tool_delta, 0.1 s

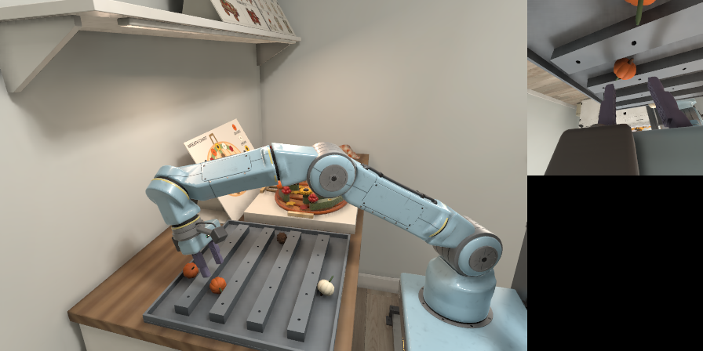R -140 431 605, 31 94 -14, 42 0 91, 42. Base. Camera 1363, -1 34 94, 100 4 0

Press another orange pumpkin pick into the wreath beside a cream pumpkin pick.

R501498528500500500500 B500500500
